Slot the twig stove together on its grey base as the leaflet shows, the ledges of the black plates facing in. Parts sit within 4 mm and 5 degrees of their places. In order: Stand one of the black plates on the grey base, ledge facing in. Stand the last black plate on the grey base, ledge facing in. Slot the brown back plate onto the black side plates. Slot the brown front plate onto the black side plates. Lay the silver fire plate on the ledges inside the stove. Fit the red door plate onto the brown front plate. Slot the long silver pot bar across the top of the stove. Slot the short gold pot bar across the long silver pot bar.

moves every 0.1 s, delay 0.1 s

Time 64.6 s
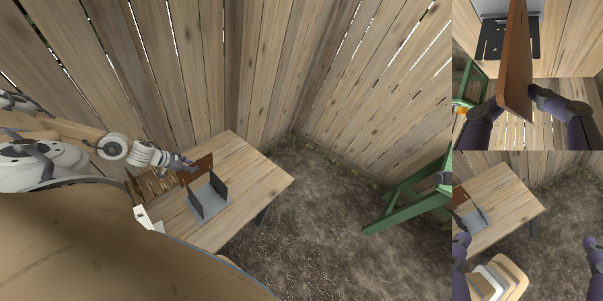C546 R586537276491573567600508505126t500426646i500574647e625509195 L465629352555574538440504580000t500506645i500493646e385540314 E536546

hold
hold
hold
L501499499
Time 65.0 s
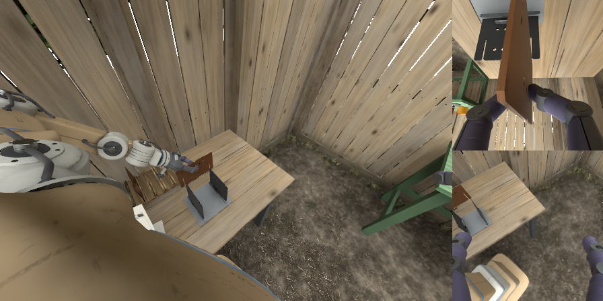C546 R586537276491573568600508505126t500426646i500574647e625509195 L465629353555574538440504580000t500506645i500493646e385540314 E536546

L501500499499501499500
L501500500
L501500501499501499500
L501501500
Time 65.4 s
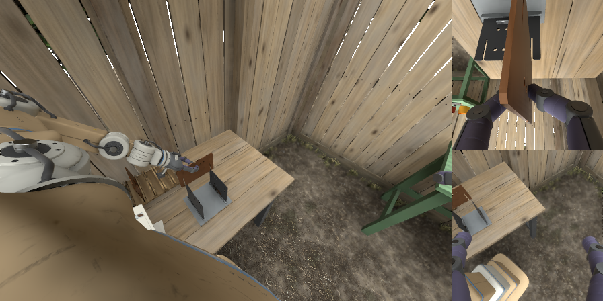C546 R586537276491573568600508505126t500426646i500574647e625509195 L466630353556574536441505581000t500506645i500493646e385540315 E536546

L501500499499501500500
hold
hold
hold
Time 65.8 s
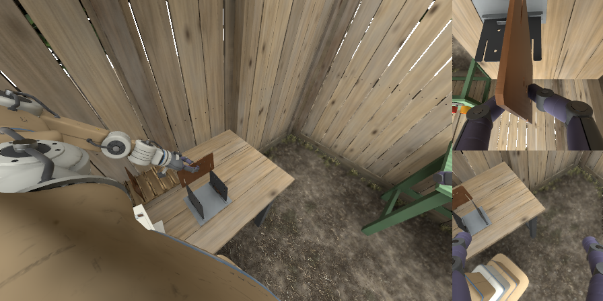C546 R586537276491573567600508505126t500426646i500574647e625509195 L466631354557575535442507581000t500506645i500493646e386541316 E536546

hold
Lt500478487i500536475
L500498499
L500500499
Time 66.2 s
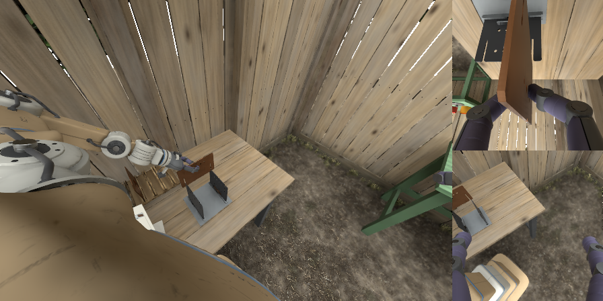C546 R586537276491573568600508505126t500426646i500574647e625509195 L466631354557575535442507581000t500506645i500493646e386541316 E536546

L500503499
L500507498
L500512498
L500518498
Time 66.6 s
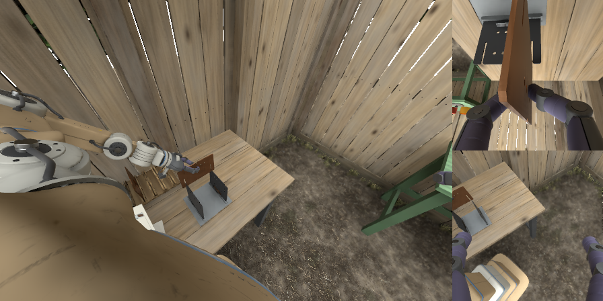C546 R586537276491573568600508505126t500426646i500574647e625509195 L466633354557575535442507581000t500506645i500493646e387542317 E536546

L500522498
L500523498
L500520498
L500514498
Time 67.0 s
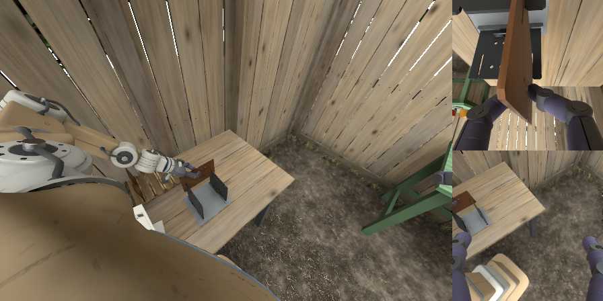C546 R586537276491573567600508505126t500426646i500574647e625509195 L466643354557575535442507581000t500506645i500493646e391547321 E536546

L499511498
L498512497
L497517496
L498522497
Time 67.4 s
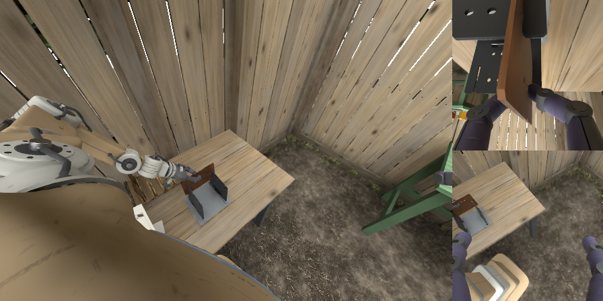C546 R586537276491573568600508505126t500426646i500574647e625509195 L466650354557575535442507581000t500506645i500493646e394551324 E536546

L499523497
L500518498
L500512498
L500505498
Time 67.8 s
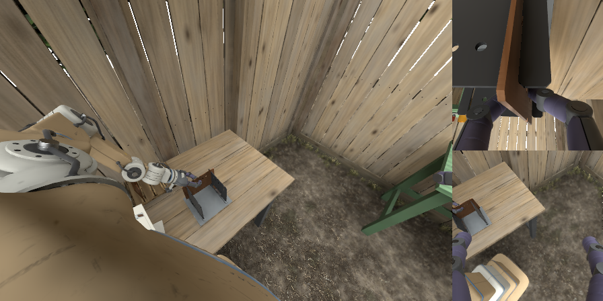C546 R586537276491573567600508505126t500426646i500574647e625509195 L465660353557575535442507581000t500506645i500493646e399558326 E536546

L500500498e505502503
hold
L500498499
hold
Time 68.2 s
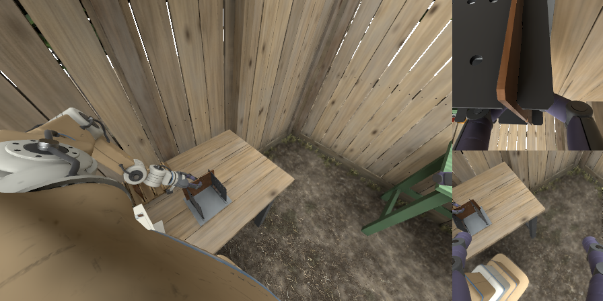C546 R586538276491573568600508505126t500426646i500574647e625509195 L465662353557574535442507581000t500506645i500493646e401560327 E536546

hold
Lt500488494i500520489
L500496499t500499500i500501500
L500494499t500502500i500498500
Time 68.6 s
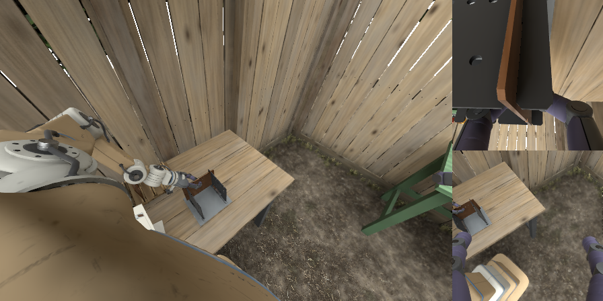C546 R586538276491573568600508505126t500426646i500574647e625509195 L465662353557575535442507581000t500507645i500493646e401559327 E536546

L500491499t500504500i500496500
L500484498t500511499i500490499
L499476498t500512500i500488499
L496466498500502501500i500492500
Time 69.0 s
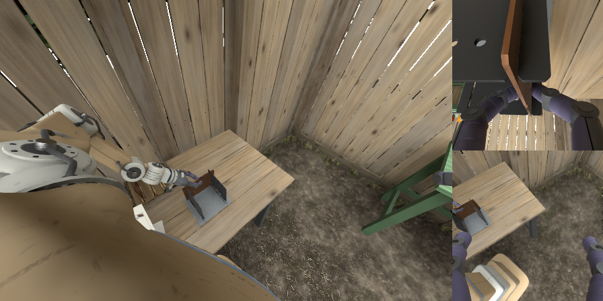C546 R585538276491573568600508505126t500426646i500574647e625509195 L465657353557575535442507581012t500515645i500486646e399557326 E536546

L490459498501504502500t500503501
L478462496502509505500
L466470494502513509500
L460479494502516510500
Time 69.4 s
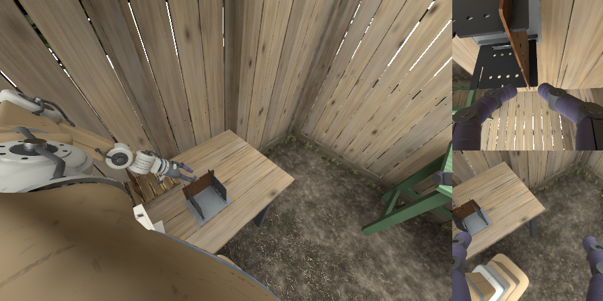C546 R585538276491573568600508505126t500426646i500574647e625509195 L458643352555577531449502586024t500520646i500480646e389545319 E536546

L460484495502516510500
L461489498503515510500
L461492500504515511500
L461494502505515511500e493491487
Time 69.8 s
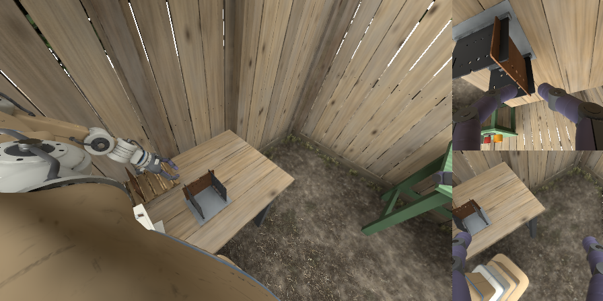C546 R586538276491573568600508505126t500426646i500574647e625509195 L441637351549584523470491595024t500520646i500480646e381536309 E536546

L461496503505515511500e495494490
L461498505504515511500e497496494
L462499507504515511500
L463501508504514511500
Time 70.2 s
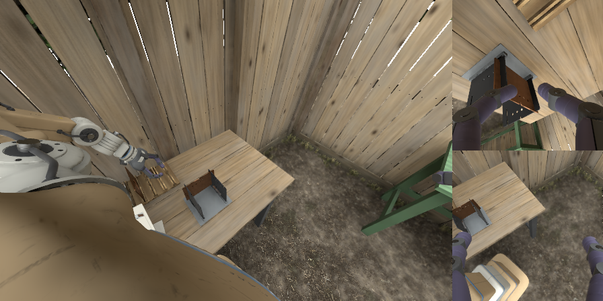C546 R586538276491573568600508505126t500426646i500574647e625509195 L424636353540590519494482598024t500520646i500480646e379532304 E536546

L463502508504514511500
L463503508503515511500
L465503508503515511500
L466504507502516511500
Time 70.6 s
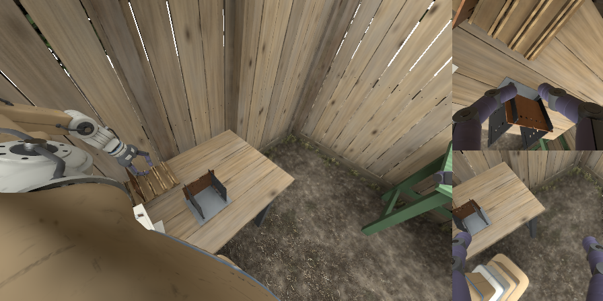C546 R586537276491573568600508505126t500426646i500574647e625509195 L410637357531594516516478596024t500520646i500480646e380532306 E536546

L468505505501516511500
L470505504500516510500
L473506502500516510500
L474507499499516510500
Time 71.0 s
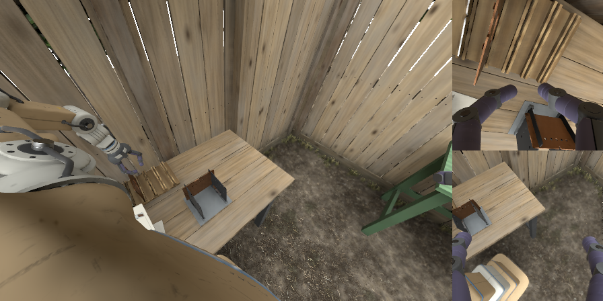C546 R586537276491573568600508505126t500426646i500574647e625509195 L394640360519598511544482588024t500520646i500480646e382533309 E536546

L478509497498516510500
L480510496497516509500
L483511494497516508500
L485512493497515508500
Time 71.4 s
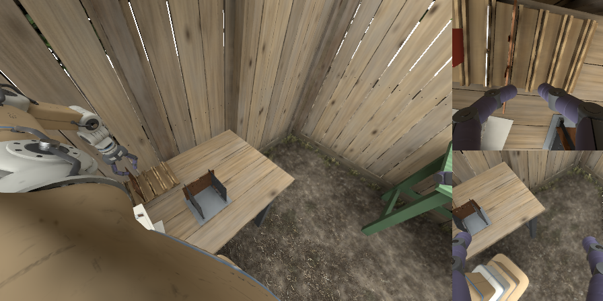C546 R586537276491573568600508505126t500426646i500574647e625509195 L385644359509599505563490577024t500520646i500480646e385536314 E536546

L488511494497512507500
L492511496497508504500
L496510497498505502500
L498506497
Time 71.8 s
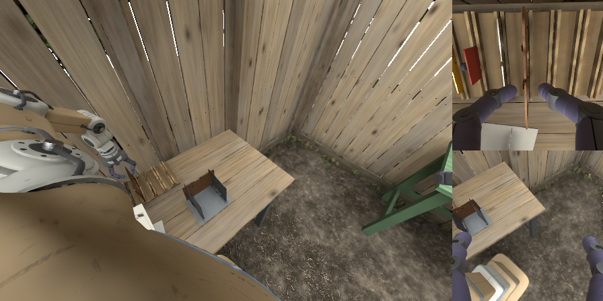C546 R586537276491573568600508505126t500426646i500574647e625509195 L380650357500600499577500564024t500520646i500480646e387541317 E536546

L499501498500501501500
hold
hold
L501505499t500495500i500504500
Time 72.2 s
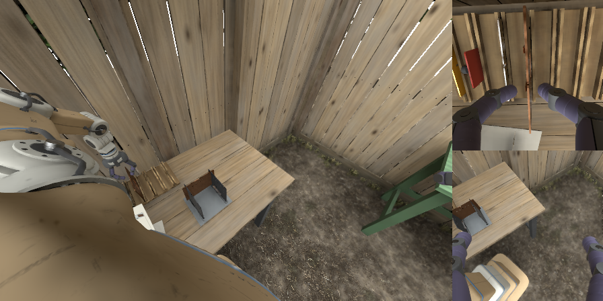C546 R586537276491573568600508505126t500426646i500574647e625509195 L379652357499600499578502562024t500520646i500480646e388542318 E536546

L501513500501500500500
L501518500t500495500i500504500
L500519499t500495500i500504500
L500516498t500495500i500504500
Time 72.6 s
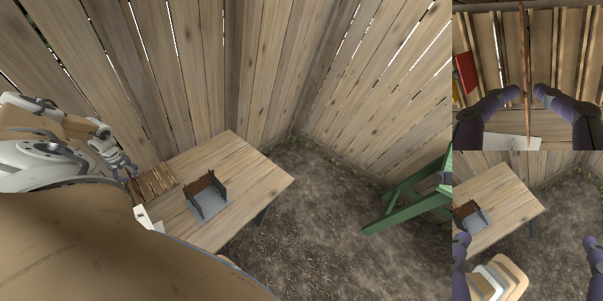C546 R586537276491573567600508505126t500426646i500574647e625509195 L379659357499600499578501562014t500515646i500484646e390546320 E536546

L500512498t500495500i500504500
L500507498t500495500i500504500
L500503499t500495500i500504500
Lt500498500i500504500
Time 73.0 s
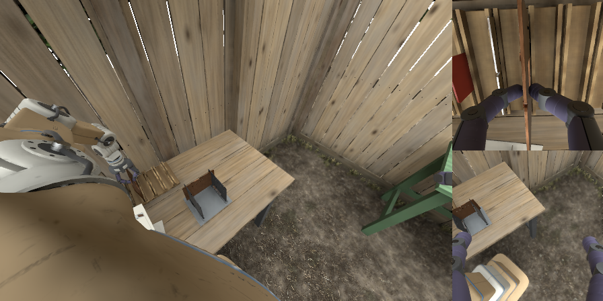C546 R586537276491573568600508505126t500426646i500574647e625509195 L379664357499600499578501562003t500508646i500489646e392551321 E536546

Lt500501500i500501500
Lt500491495i500513494
Lt500481489i500526485
Lt500474484i500534477
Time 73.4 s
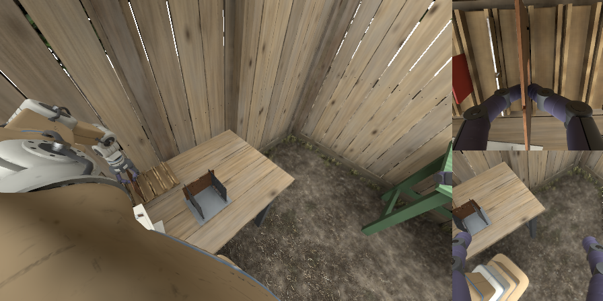C546 R586537276491573568600508505126t500426646i500574647e625509195 L379664357499600499578501562000t500506645i500491646e393551321 E536546

Lt500476486
hold
Lt500478487
L500497498t500478486
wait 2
L500487498
L501476499500499500500
